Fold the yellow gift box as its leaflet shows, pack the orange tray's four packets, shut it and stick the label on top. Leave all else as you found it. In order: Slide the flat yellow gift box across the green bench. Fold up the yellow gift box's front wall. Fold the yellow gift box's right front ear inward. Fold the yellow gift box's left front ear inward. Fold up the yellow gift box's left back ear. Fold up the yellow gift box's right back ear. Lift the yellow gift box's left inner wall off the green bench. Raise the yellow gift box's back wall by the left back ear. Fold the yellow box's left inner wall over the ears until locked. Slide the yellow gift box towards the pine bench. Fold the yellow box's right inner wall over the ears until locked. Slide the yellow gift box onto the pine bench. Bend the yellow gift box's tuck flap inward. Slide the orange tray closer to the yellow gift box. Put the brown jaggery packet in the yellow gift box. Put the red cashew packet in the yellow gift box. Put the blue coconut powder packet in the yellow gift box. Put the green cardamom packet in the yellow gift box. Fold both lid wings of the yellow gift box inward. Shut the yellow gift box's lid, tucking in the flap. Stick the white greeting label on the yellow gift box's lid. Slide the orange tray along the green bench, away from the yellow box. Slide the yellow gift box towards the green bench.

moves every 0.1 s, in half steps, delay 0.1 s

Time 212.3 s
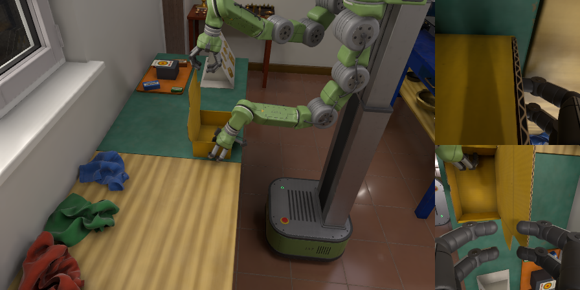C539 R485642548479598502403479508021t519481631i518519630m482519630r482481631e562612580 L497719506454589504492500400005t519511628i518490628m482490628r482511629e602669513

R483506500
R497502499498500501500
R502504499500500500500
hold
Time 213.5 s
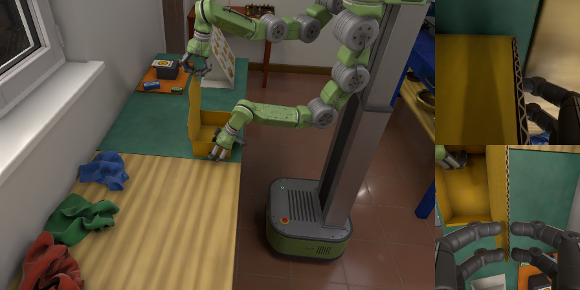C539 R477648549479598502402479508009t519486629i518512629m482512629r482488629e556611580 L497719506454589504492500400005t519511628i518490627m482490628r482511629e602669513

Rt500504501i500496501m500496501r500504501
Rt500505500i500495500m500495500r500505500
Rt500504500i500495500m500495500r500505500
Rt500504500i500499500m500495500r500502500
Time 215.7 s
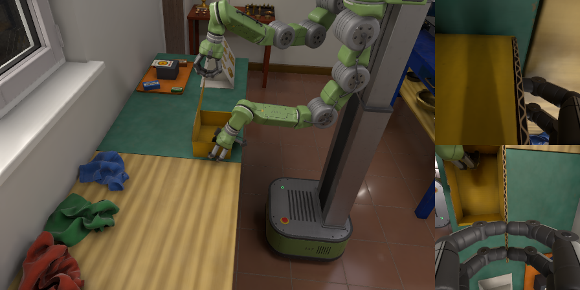C539 R489649549477597501403477508000t519492630i518506629m482506629r482492631e565618581 L497719506454589503492500400005t519511628i518490628m482490628r482511629e602669513

R515566494502500506500
R513574495505500522500e551592507 Le518502501
R513570495506500541500e574616511 Le518500501
R515548494504500552500
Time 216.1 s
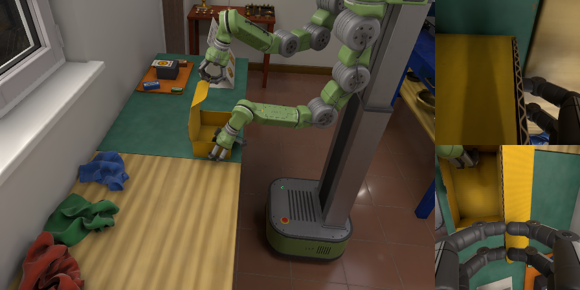C539 R493657548467594502406467508000t519492630i518505628m482505628r482492631e572630582 L497719506454589503492500400005t519511628i518490628m482490628r482511629e602669513

R517540495505500554500i500483490m500484490r500522484
R516542496505500554500
R512548497504500552500
R507548497504498542500
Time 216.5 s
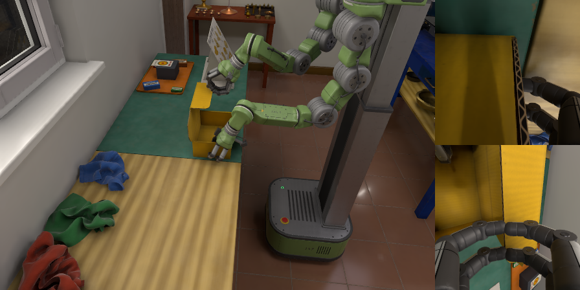C539 R495665548434575506425434507000t519492630i518504627m482504627r482492631e591651587 L497719506454589503492500400005t519511628i518490628m482490628r482511629e602668513

R501546497503498529500
R495544498t499514489i500484490m500483489
R495538498t499513490i500485492m500484491r500520486
R505498496t499511492i500487493m500487493r500517489
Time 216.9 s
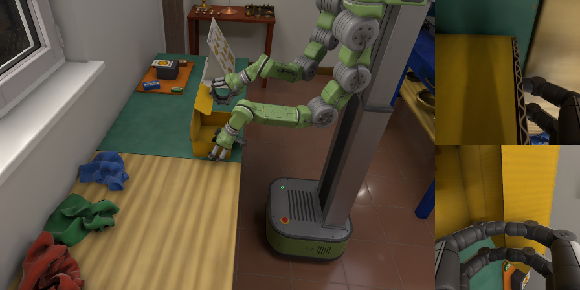C539 R496674548420559507441419505000t519493630i518504628m482504628r482493631e600660592 L497719506454589503492500400005t519511628i518490628m482490628r482511629e602668513

R517460495501500497500t500507495i500491496m500491496r500513492
R516444496500500483500t500505497i500494498m500494498r500509495
R506450498496500465500t500504497i500496499m500497499r500507496
R495456498496500452500m500496499r500508495
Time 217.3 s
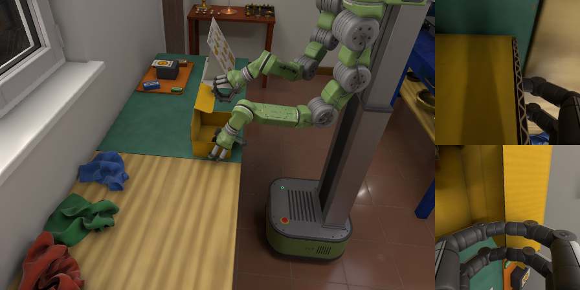C539 R498668547423563507437422505000t518493631i518504628m482504629r482493632e599658591 L497719506454589503492500400005t519511628i518490628m482490628r482511629e602668513

R490458497495500446500t500505497i500495498m500495498r500509495
R488456498496500443500t500506496i500494497m500494497r500510494
R487452499496500443500i500493497m500493497
R485438500494500448500t500507495i500492496m500492496r500511492
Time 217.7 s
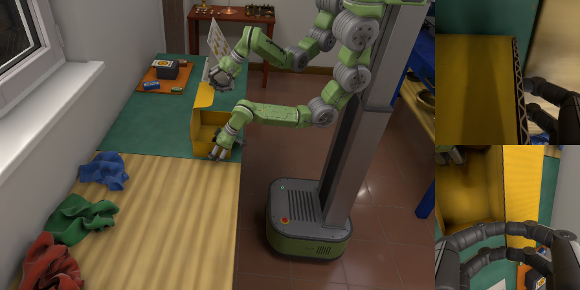C539 R498660547451587504413451507000t518492631i518504629m482504629r482493632e583642584 L497719506454589504492500400005t519511628i518490628m482490628r482511629e602668513

R484432502496500458500i500491495m500491495r500512492
R490454502498498475500t500507495m500490495r500512492
R497484499t500508495i500490494m500489494r500513492
R502500499499500498500t500508494i500489493r500514491
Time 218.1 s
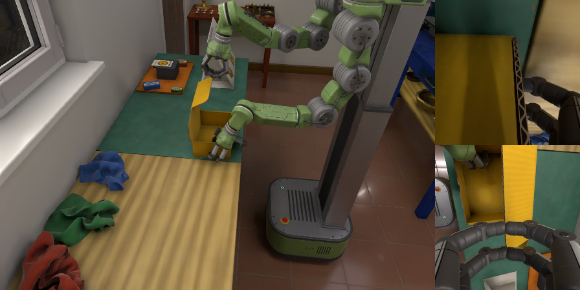C539 R496648548479598502403479508000t518493631i518504629m482505629r482494631e569620581 L497719506454589504492500400005t519511628i518490628m482490628r482511629e602668513

Rt500509494i500488493m500488493
R503502503501498502500r500515490
R512502525504490509500t500503496i500495496m500494496r500508494 L503514501
R524502549509480516500t500493499i500508500m500508500r500494498 L503510501
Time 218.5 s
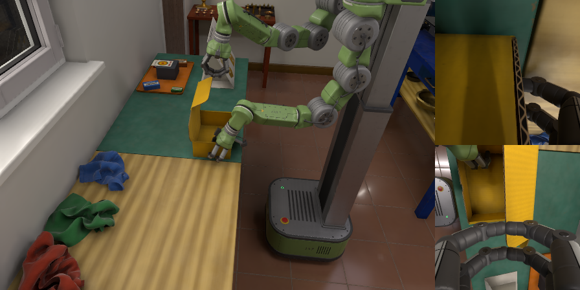C539 R496648548479598502403479507000t518493630i518504629m482504629r482494631e569620581 L497719506454589504492500400005t519511628i518490628m482490628r482511629e602668513

R530500563512476519500t500486500i500517501m500517501r500485499 L503504501
R533500564513474521500t500486501i500518502m500517502r500485500 L503500501
R533500566513474521500 L503498501
R533502566512474519500t500497501i500505501 L501494497
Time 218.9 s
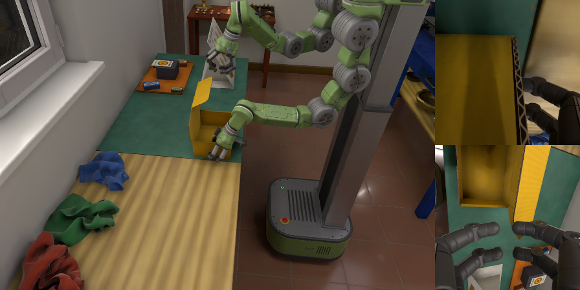C539 R501648560465594504407466490019t518481630i518517630m482517630r482483630e579632588 L497719505454589504492500400005t519511628i518490628m482490628r482511629e602668513

R529506566514470514500 L497494477
R522514564518464508500t500501500 L490496454
R514522566520460502500i500499500m500499500r500501500 L487498443501502502500
R509528565523456497500 L489498440
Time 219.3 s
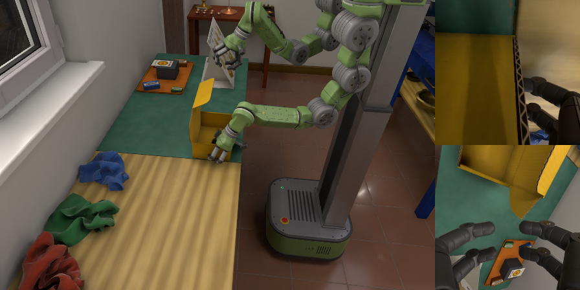C539 R507649574454589504416458465027t518478631i518522631m482522631r482478631e589643597 L496718500453588504491500400005t519511629i518490628m482490629r482511629e601668512

R509530565524454495500 L488496440
R509528565524454495500 L489498442
R511528565524454495500 L489498442
R510526561522458495500 L490496439
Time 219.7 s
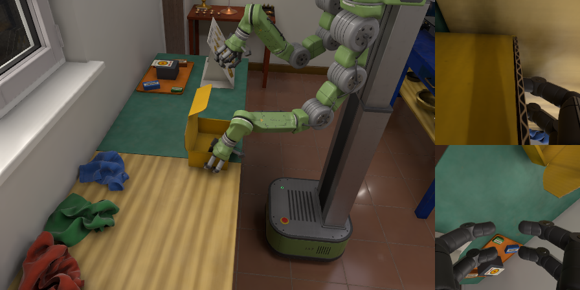C539 R508656588455589503433469433026t518479631i518521631m482521631r482479630e593649603 L493718487453588505490501400005t519511629i518490628m482490629r482511629e596667509

R507518538514474498500 L490498439500502500500
R503506514 L488498440
L488498440
L490498439
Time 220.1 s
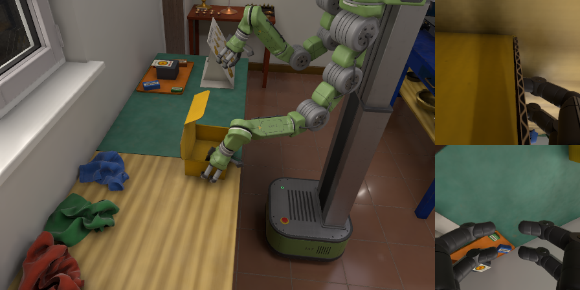C539 R509660596456590503448478417026t518479631i518521631m482521631r482479630e595652606 L491718474453588506489501401005t519511629i518490628m482490629r482511629e590666503

R502498499500500500500 L491498441
R503498501 L491496445498500501500t500496497i500507496m500508495r500491495
L495496465t500499499i500502499m500503499r500497499
Lt500501500i500499500m500499500r500501500
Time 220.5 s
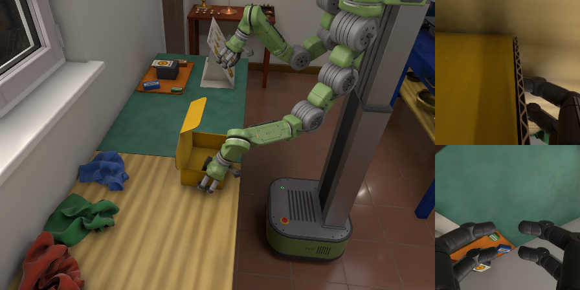C539 R509659596456590504448478417026t518479631i518521631m482521631r482479630e595652606 L488718461453588506489500401005t519511629i518490628m482490629r482511629e584663497

Lt500501500
Lt500502500i500498500m500498500r500502500
Lt500502500i500498500m500498500r500502500
Lt500506500i500494500m500494500r500506500
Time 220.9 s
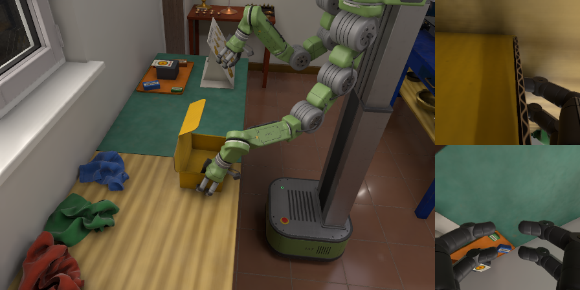C539 R509659596456590504448478418026t518479631i518521631m482521631r482479630e595652606 L488718459453588505489500401009t519513629i518489628m482488629r482513629e583663496

Lt500507501i500492501m500492501r500508500
Li500493502r500506501
hold
Li500498501m500498501
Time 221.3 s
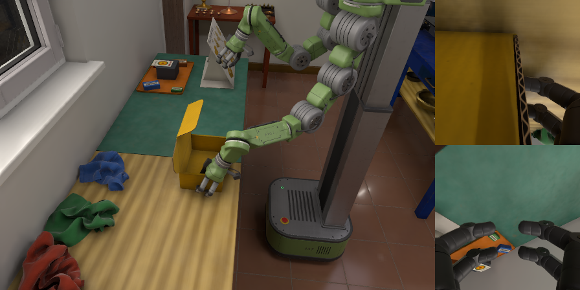C539 R509659596456590504448478418026t518479631i518521631m482521631r482479630e595652606 L488718459453588505489500401022t519520630i518482629m482481630r482520630e583663496

hold
Li500499500
Lm500499500
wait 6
L503492501
L503462501500500494500
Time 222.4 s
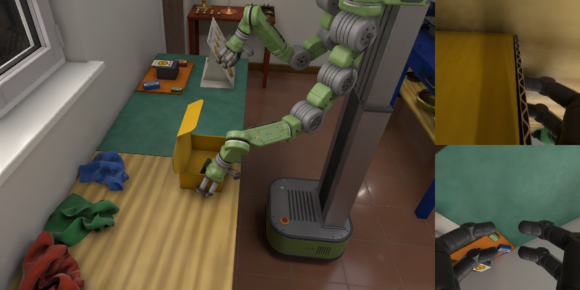C539 R509659596456590504448478418026t518479631i518521631m482521631r482479630e595652606 L488718459453588505489500401026t519521630i518479630m482479630r482521630e583663496

L505430502499500487500
L505412502498500484500
L507408497498500484500
L508406477498502486500
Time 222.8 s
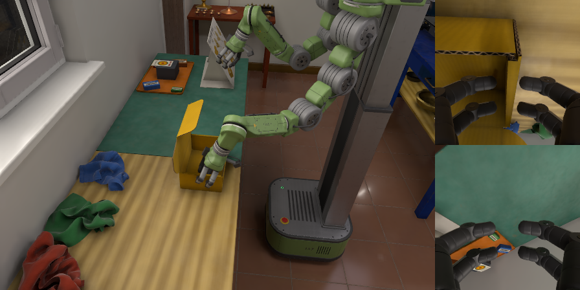C539 R509660596456590504448478418026t518479631i518521631m482521631r482479630e595652606 L489704459460592504489500401026t519521630i518479630m482479630r482521630e580659495

L511408459499502487500e460458465
L512408445500500489500e459456456
L516410439500500489500
L532420440
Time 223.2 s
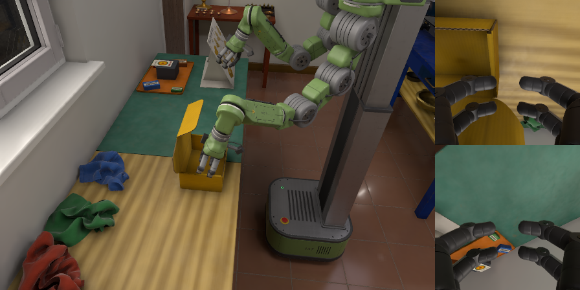C539 R509660596456590504448478418026t518479631i518521631m482521631r482479630e595652606 L491684450468595504489500401026t519521630i518479630m482479630r482521630e573651489

L552428447
L571436452499500503500
R503498503500500500500 L581440456500500506500
L587444458501500508500
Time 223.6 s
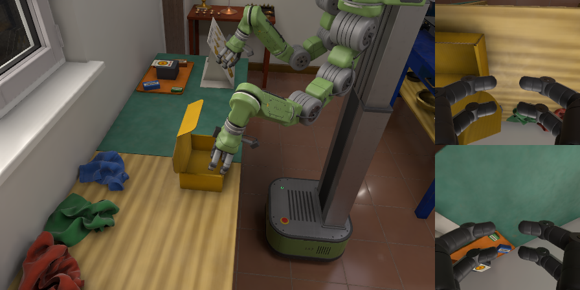C539 R509660596456590504448478418026t518479631i518521631m482521631r482479630e595652606 L503670438468595504489500401026t519521630i518479630m482479630r482521630e574644482

L581450461500500506500
L551470477
L519490492
L503498501
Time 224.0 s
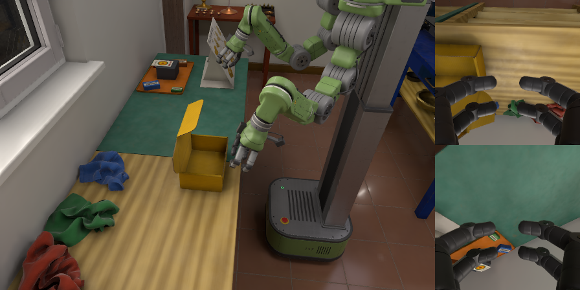C539 R509659596456590504448478417026t518479631i518521631m482521631r482479630e595652606 L516661431465593504489500401026t519521630i518479630m482479630r482521630e582641479

hold
hold
R505498502
hold
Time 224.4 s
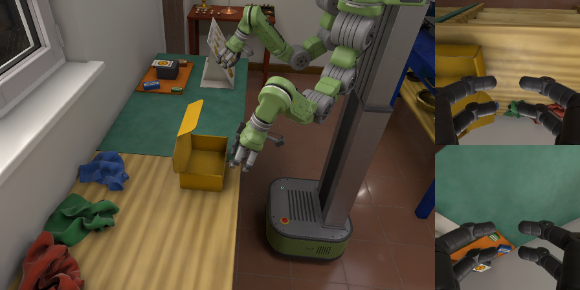C539 R509660596456590504448478418026t518479631i518521631m482521631r482479630e595652606 L516662431465594504489500401026t519521630i518479630m482479630r482521630e582641479

L503496503
L503496503
L503498503
hold
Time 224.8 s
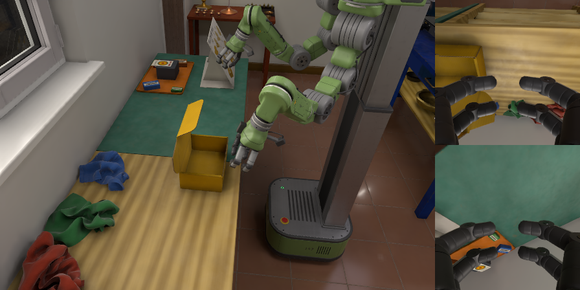C539 R509659596456590504448478417026t518479631i518521631m482521631r482479630e595652606 L516661431465594504489500401026t519521630i518479630m482479630r482521630e582641479

hold
Lt500502503i500498503m500498503r500502503
Lt500512511i500487511m500487511r500513511
Lt500531517i500468517m500468517r500533517
Lt500544514i500459514m500460514r500541514
Lt500538505i500464506m500464506r500536506
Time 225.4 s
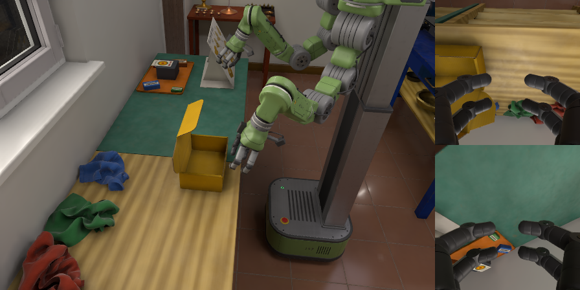C539 R509659596456590504448478417026t518479631i518521631m482521631r482479630e595652606 L516661431465594504489500401052t519534642i518466642m482466642r482534642e582641479

Lt500524499i500475499m500475499r500525499
hold
hold
hold
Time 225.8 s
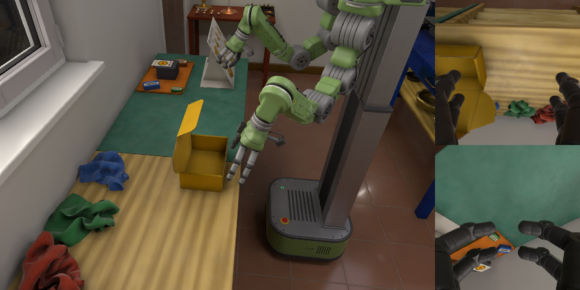C539 R509659596456590504448478417026t518479631i518521631m482521631r482479630e595652606 L516661431465594504489500401126t519574647i518428647m482428647r482572647e582641479

Rt500498502i500502502m500502502r500498502
Rt500487511i500513511m500513511r500487511
Rt500469517i500532517m500532517r500468517
Rt501458513i500541514m500541514r500459514
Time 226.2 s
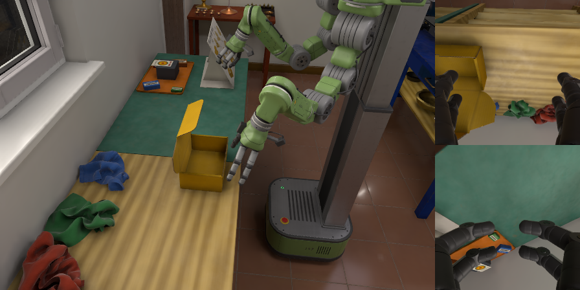C539 R509659596456590504448478417033t518475635i518524634m482524634r482476634e595652606 L516661431465594504489500401126t519574647i518426647m482426647r482574647e582641479

Rt501462505i500536506m500536506r500464506
Rt500476499i500525499m500525499r500475499
hold
hold
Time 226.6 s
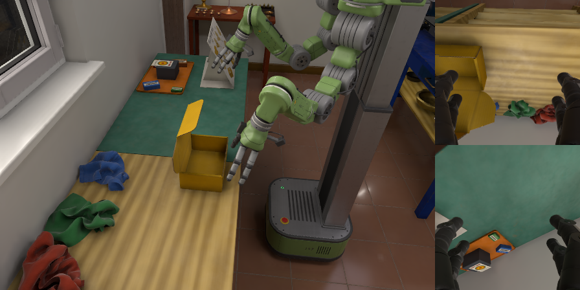C539 R509659596456590504448478417123t519430648i518568648m482568648r482432648e595652606 L516661431465594504489500401126t519574647i518426647m482426647r482574647e582641479

hold
B502503500
B508512500
B516524500
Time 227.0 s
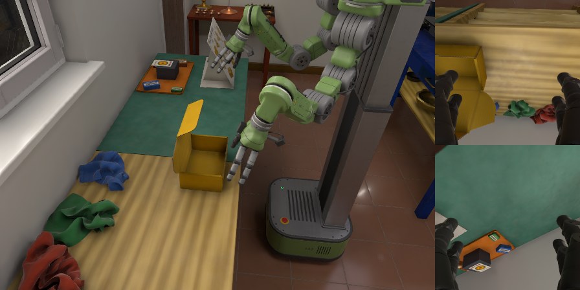C539 R509659596456590504448478418126t518426647i518574646m482574647r482426646e595652606 L516661431465594504489500401126t519574647i518426647m482426647r482574647e582641479

B523536500
B528544501
B532548501
B532548501
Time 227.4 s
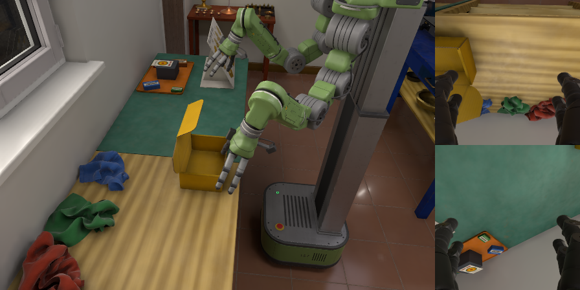C539 R499659584456590503448478418126t518426647i518574646m482574647r482426646e584652593 L506661419465594503489500401126t519574647i518426646m482426647r482574647e571641466

B529544500
B524537500
B518527500
B509514501
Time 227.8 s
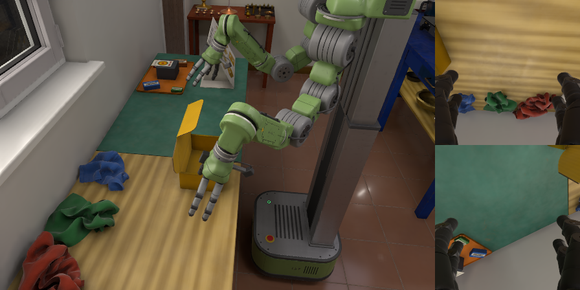C539 R483660564457590504448479417126t518426647i518574646m482574647r482426646e570652575 L490662399466594504489500401126t519574647i518426646m482426647r482574647e557641449

L506494509501500502500
L506492509
hold
hold
